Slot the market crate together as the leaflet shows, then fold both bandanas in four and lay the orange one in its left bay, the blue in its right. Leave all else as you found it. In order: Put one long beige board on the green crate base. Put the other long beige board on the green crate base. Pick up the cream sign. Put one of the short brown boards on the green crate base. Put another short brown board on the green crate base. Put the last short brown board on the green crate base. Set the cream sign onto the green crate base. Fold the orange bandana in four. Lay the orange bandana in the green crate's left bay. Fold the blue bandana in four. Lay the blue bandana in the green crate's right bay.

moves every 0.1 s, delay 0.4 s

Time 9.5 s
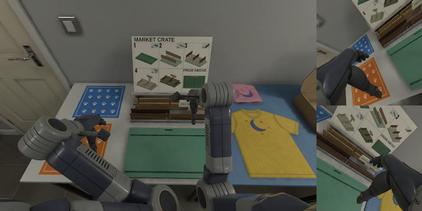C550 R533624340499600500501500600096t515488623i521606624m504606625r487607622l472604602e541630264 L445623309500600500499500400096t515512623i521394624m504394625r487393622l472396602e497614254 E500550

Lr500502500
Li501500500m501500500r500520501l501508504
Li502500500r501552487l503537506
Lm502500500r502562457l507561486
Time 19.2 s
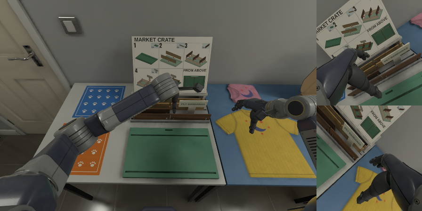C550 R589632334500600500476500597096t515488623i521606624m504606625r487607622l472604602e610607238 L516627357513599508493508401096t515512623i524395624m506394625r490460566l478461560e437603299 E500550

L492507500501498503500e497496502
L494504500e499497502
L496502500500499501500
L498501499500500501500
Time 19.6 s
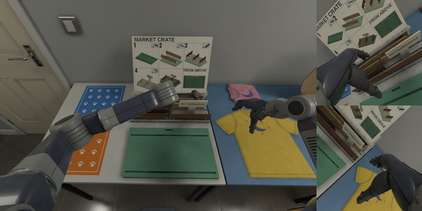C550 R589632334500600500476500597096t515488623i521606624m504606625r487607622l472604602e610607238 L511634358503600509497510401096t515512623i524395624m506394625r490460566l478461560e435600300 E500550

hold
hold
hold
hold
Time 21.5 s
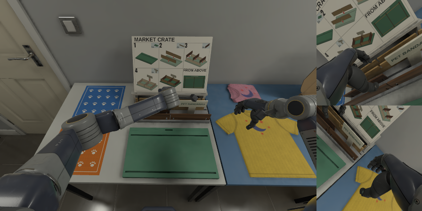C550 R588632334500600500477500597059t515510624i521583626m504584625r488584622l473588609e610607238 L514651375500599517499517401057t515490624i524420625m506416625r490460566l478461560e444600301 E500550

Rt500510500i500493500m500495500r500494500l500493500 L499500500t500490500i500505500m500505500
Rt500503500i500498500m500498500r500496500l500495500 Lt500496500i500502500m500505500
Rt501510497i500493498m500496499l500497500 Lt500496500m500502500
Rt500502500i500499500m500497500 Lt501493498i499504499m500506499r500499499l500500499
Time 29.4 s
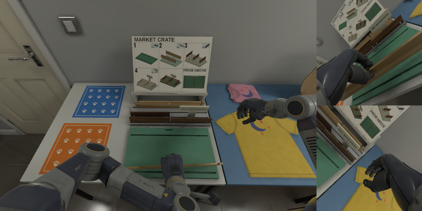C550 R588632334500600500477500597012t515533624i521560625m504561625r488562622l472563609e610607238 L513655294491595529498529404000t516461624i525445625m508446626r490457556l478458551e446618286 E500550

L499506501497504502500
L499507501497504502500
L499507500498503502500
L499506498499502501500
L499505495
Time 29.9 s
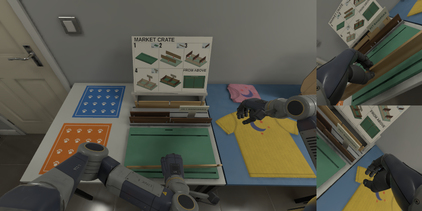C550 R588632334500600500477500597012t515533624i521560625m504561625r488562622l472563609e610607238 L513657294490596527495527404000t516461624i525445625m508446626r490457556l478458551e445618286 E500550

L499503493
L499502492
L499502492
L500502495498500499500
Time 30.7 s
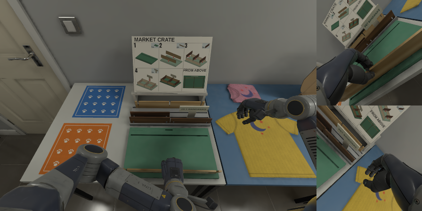C550 R588632334500600500477500597012t515533624i521560625m504561625r488562622l472563609e610607238 L513662291489596525490524403000t516461624i525445625m508447625r490457556l478458551e445619285 E500550

L500503507493500497500e491496503
L500504504495500497500
L499504502497500497500
L499504500498500497500
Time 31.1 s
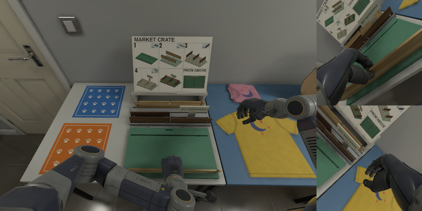C550 R588632334500600500477500597012t515533624i521560625m504561625r488562622l472563609e610607238 L513663293491598518492517402000t516461624i525445625m508447625r490457556l478458551e443620285 E500550

L499504500498500497500
L499503500
L498502499500500498500
L499502499500500499500i497509497m498511494
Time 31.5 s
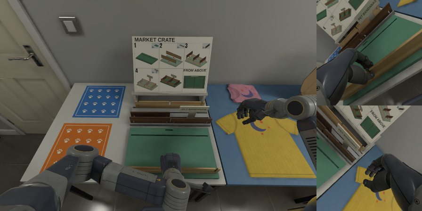C550 R589632334500600500477500597012t515533624i521560625m504561625r488562622l472563609e610607238 L513666295495599509492509401000t515461624i525446625m508446626r490457556l478458551e439619285 E500550

hold
L499501499
hold
L499502499t504485495i499507497m498509496
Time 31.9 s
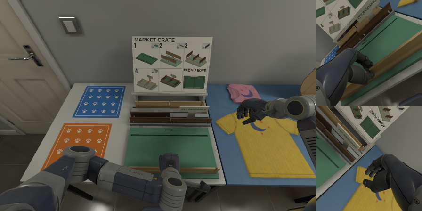C550 R589632334500600500477500597012t515533624i521560625m504561625r488562622l472563609e610607238 L513667295498600508493508401000t516461624i525446625m508446625r490457556l478458551e436619284 E500550

Lt501495499i500502499m499503499
Lt500501500i500499500m500499500
Lt500502500i499498500m501498500
Lt500503499i500497500m501497499
Lt500503500i500496500m501496500
Lt500505500i500496500m500494500r500500503l501502502
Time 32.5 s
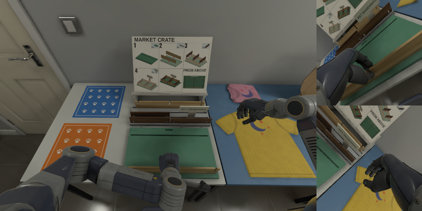C550 R589632334500600500477500597012t515533624i521560625m504561625r488562622l472563609e610608238 L513667295498600508493507401000t515461624i524445625m507446626r490457556l478458551e436619284 E500550

Lt500503500m499496500r500501504l500501503
Lr500502507l501502505
Lm499500500r500501504l500501503
Lr500499504l501502503
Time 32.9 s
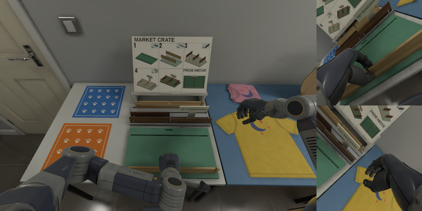C550 R589632334500600500477500597012t515533624i521560625m504561625r488562622l472563609e610607238 L513667295498600507493507401006t515464624i524443625m508444625r490457556l478458551e435619284 E500550

L499499499r500500502l501501503
L499498499r500500502
L499494499l500500502
L499489500r500501501
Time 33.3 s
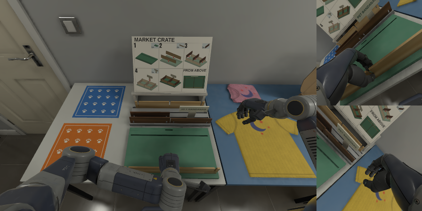C550 R589632334500600500477500597012t515533624i521560625m504561625r488562622l472563609e610607238 L513667295498600508493507401013t515467624i523439625m507439625r490459562l479460556e436619284 E500550

L499482505501500500500r500501501
L500478512e501492510
L500481525502500500500r500500501e499489512
L500488537504499499500e496488512
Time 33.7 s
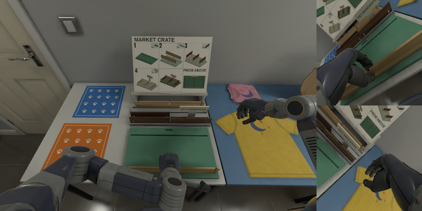C550 R589632334500600500477500597012t515533624i521560625m504561625r488562622l472563609e610607238 L513666295498600508493507401013t515467624i523439625m507439625r490459565l479461559e436619284 E500550

L500493546505499499500e495488511
L501496550506499499500e495488511
L501497551506499499500e497488511
L501497551506499499500e499488510
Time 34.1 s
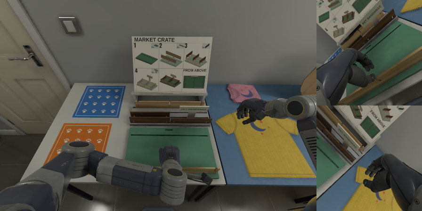C550 R588632334500600500477500597012t515533624i521560625m504561625r488562622l472563609e610607238 L513658302498600509493509401013t515467624i523439625m507439625r490460566l479461559e436616288 E500550

L501497551506499499500e501489510
L500497551506499499500e503489509
L500497551506499499500e505489509
L501497551506499498500e507489509
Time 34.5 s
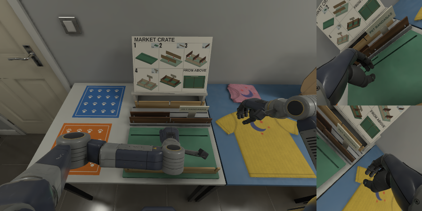C550 R589632334500600500477500597012t515533624i521560625m504561625r488562622l472563609e610607238 L514656323498599517495517402013t515467624i523439625m507439625r490460566l479461559e434611293 E500550

L501497550506499498500e510489509
L501497550506499499500e513489509
L501498550506500499500e516490509
L501501548505500499500e519491507
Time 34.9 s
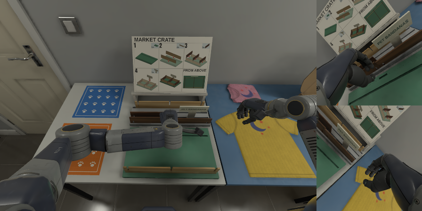C550 R588632334500600500477500597012t515533624i521560625m504561625r488562622l472563609e610607238 L514655346499597525496525403013t515467624i523439625m507439625r490460566l479461559e436606297 E500550

L501506541504499499500e521492505
L500511532
L500511521502500499500
L500509511
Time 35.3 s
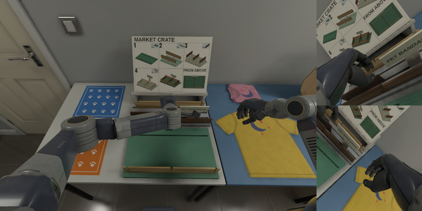C550 R589632334500600500477500597012t515533624i521560625m504561625r488562622l472563609e610607238 L515654369500595532498532405013t515467624i523439625m507439625r490460566l479461559e441601301 E500550

L499505503
hold
hold
hold
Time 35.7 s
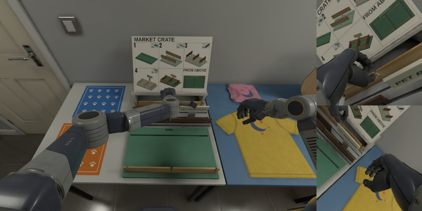C550 R588632334500600500477500597012t515533624i521560625m504561625r488562622l472563609e610607238 L516658384500593535499535407013t515467624i523439625m507439625r490460566l479461559e449598302 E500550

L500505501
L500510503
L500514503
L499515502t500497500i500504500m500505500
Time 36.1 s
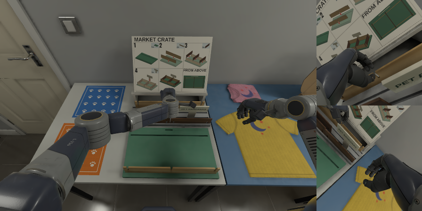C550 R588632334500600500477500597012t515533624i521560625m504561625r488562622l472563609e610607238 L516659385501593536499536407013t515467624i523439625m507439625r490460566l479461559e450599302 E500550

L500512501t500496500i500505500
L499507500i500505500m500506500
L499503499t500496501i500506500m500506500
Lt500501501i500506500m500503500
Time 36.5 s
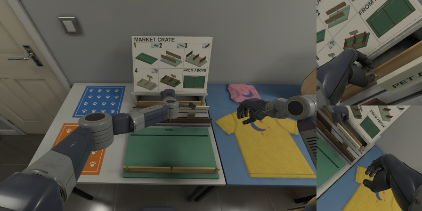C550 R588632334500600500477500597012t515533624i521560625m504561625r488562622l472563609e610607238 L516662387501593536499536407013t515467624i523439625m507439625r490460566l479461559e453600301 E500550

L499499499t500497499i500502499m499502499
Lt501488495i499504497m499505496r500500498l500499498
Lt503480492i498506496m499507495r500500497l501500497
Lt503480492i498508497m499508496l501499497
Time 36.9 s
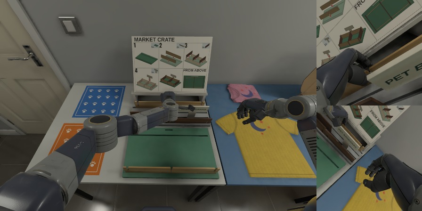C550 R588632334500600500477500597012t515533624i521560625m504561625r488562622l472563609e610607238 L516667388501593536499536407005t515464625i524445626m507445626r490460566l479461559e456601300 E500550

Li498509497m499509496r500500497l501499497
Lr500500497
Li498509496l500500498
Lr500500497l500500498
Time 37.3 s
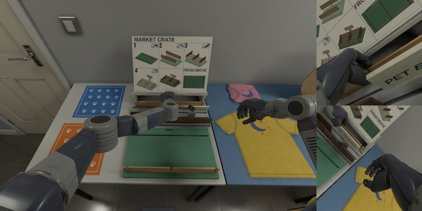C550 R588632334500600500477500597012t515533624i521560625m504561625r488562622l472563609e610607238 L516667388501593536499536407002t515463624i524446625m506446625r490460565l478461558e456601300 E500550

L499497499
L499494498t504482493r500499497l500499498
L499487497
L499478496
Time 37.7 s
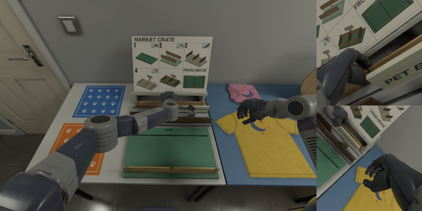C550 R588632334500600500477500597012t515533624i521560625m504561625r488562622l472563609e610607238 L516667387501593536499536407000t514462624i524447625m506446625r490460561l479460554e456601300 E500550

L499467496r499499498l500499499e486489508
L498457497e485484510
L499449498e486482510
L499446498e489481510
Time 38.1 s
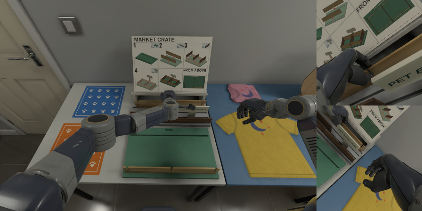C550 R588632334500600500477500597012t515533624i521560625m504561625r488562622l472563609e610607238 L516665387501593536499536407000t514462624i524447625m506446625r490459558l479459552e454600300 E500550

L499451493e490483508
L499459485500500501500
L499472472
L498486458500500502500
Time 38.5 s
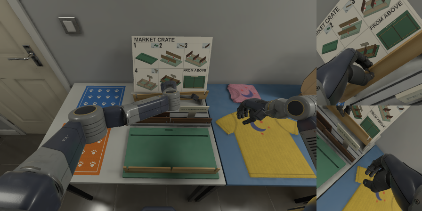C550 R588632334500600500477500597012t515533624i521560625m504561625r488562622l472563609e610607238 L516648386501593536499536407000t514462624i524446625m506447625r490458556l478458551e447594304 E500550

L498497449e489508496
L499503447500499502500e493508496
L498511449499499503500e498511495
L498521453499499503500e500515493
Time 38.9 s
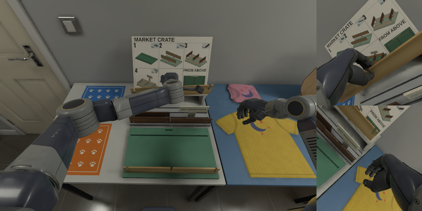C550 R588632334500600500477500597012t515533624i521560625m504561625r488562622l472563609e610607237 L516630378500593537499537407000t514462624i524446625m506447625r490458556l478458551e442590306 E500550

L497530459500499503500e502518491
L496537463500499504500e504520489
L497538471e504519489
L498536480500500502500e504516490
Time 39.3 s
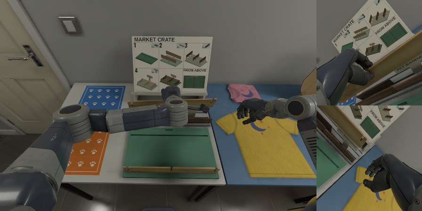C550 R589632334500600500477500597012t515533624i521560625m504561625r488562622l472563609e610607238 L515632356496593536498536407000t514462624i524446625m506447625r490458556l478458551e438594304 E500550

L498529489e504511493
L499520495
L499510498
L499503499
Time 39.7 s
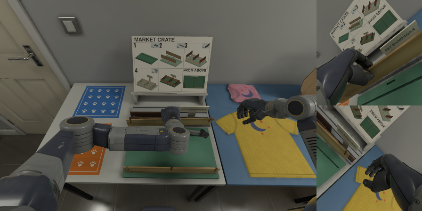C550 R588632334500600500477500597012t515533624i521560625m504561625r488562622l472563609e610607238 L514648342492593537498536407000t514462624i524446625m506447625r490458556l478458551e439602300 E500550

hold
L499499499t505482493i497510496r500499499
hold
L499501499
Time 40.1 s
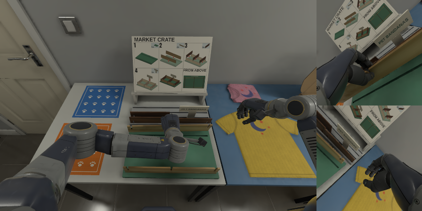C550 R588632334500600500477500597012t515533624i521560625m504561625r488562622l472563609e610607238 L514656340491593537497536407000t515462624i524446625m506447625r490458556l478458551e439605297 E500550

L499504500500502501500
L499506501501504502500
L498507501502505503500
L499508499501504502500
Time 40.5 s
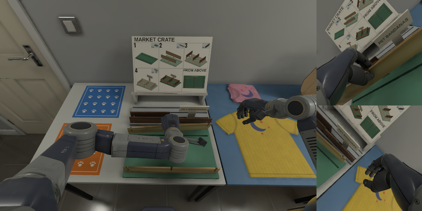C550 R588632334500600500477500597012t515533624i521560625m504561625r488562622l472563609e610607238 L514656340491593536497536407000t515462624i523446625m506448625r490457556l478458551e439605297 E500550

L499507497t503481493m500506497
L499504495
L499503493
L500502492
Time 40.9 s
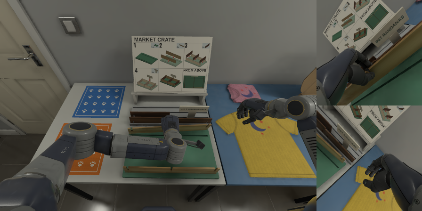C550 R588632334500600500477500597012t515533624i521560625m504561625r488562622l472563609e610607238 L514659341490592538491537408000t516462624i523446625m506448625r490457556l478458551e439606297 E500550

L500502492
L500502494
L500502498497500499500t502482493
L500503503495500499500
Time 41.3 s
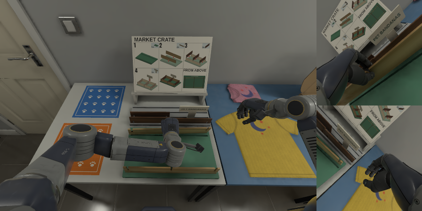C550 R588632334500600500477500597012t515533624i521560625m504561625r488562622l472563609e610607238 L514661339490592538490537408000t516462624i523446625m506447625r490457556l478458551e438607296 E500550

L500503506494499498500e500495503
L500503507493499498500
L500502507493500498500
L499503505494500497500
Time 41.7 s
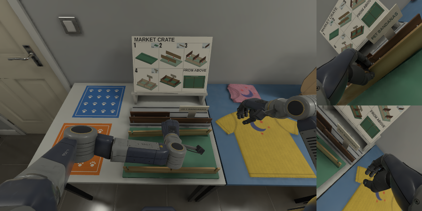C550 R588632334500600500477500597012t515533624i521560625m504561625r488562622l472563609e610607238 L514663338491593536490535407000t516462624i523446625m506447625r490457556l478458551e439608296 E500550

L498503502497500497500
L497504500498500497500
L497505500498500497500
L496506500498500498500
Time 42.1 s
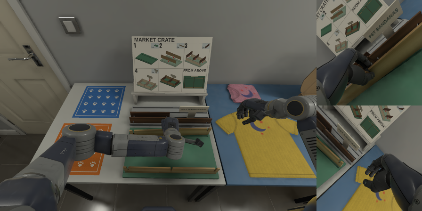C550 R588632334500600500477500597012t515533624i521560625m504561625r488562622l472563609e610608238 L515665340493596527492526404000t515462624i523446625m506447625r490457556l478458551e438607296 E500550

L496507500
L496507499499499499500t501484493m500508496
hold
hold
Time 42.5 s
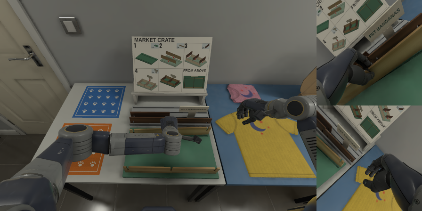C550 R589632334500600500477500597012t515533624i521560625m504561625r488562622l472563609e610608238 L515665342498597523493523403000t516461623i523446625m506447625r490457556l478458551e436607296 E500550

hold
L497502499t499485495i498512495
L497498499500500501500
L497491499502501502500
L498484498504501502500
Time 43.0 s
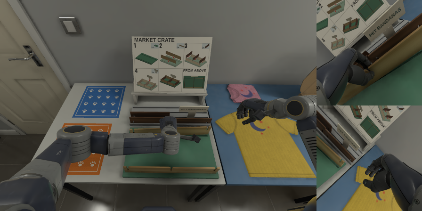C550 R588632335500600500477500597012t515533624i521560625m504561625r488562622l472563609e610608238 L514666342499598522494522403000t516460623i523445626m507446625r490457556l478458551e435607296 E500550

L499481496508502504500e502493506
L500483495511504506500e504493506
L500488496510503505500e504495504
L499493498507502503500
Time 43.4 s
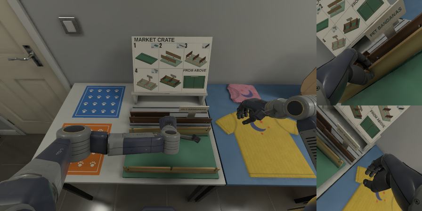C550 R588632334500600500477500597012t515533624i521560625m504561625r488562622l472563609e610607238 L514665342498598522493522403000t516460623i523445625m507446625r490457556l478458551e435607296 E500550

L499496499504501502500
hold
hold
L499502499499498500500
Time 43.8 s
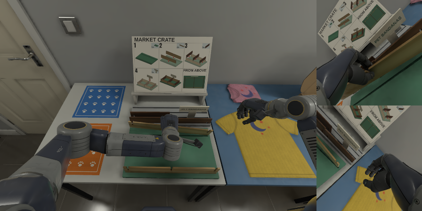C550 R589632334500600500477500597012t515533624i521560625m504561625r488562622l472563609e610607238 L514658341493593535487534407000t515461624i523446625m507446626r490457556l478458551e436605298 E500550

L499504500497497500500
L499505500496496500500
L499505500496496500500
L499506499497496500500
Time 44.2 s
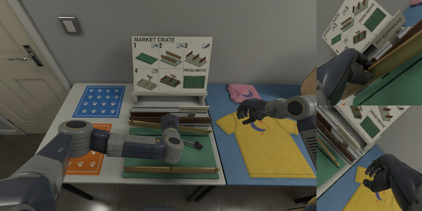C550 R588632334500600500477500597012t515533624i521560625m504561625r488562622l472563609e610607238 L513657341492592539485537408000t515461624i523446625m507446626r490457556l478458551e436604298 E500550

L499506498498497500500
L499504496t500484493i498510496m498509495
L499503494
L499502492
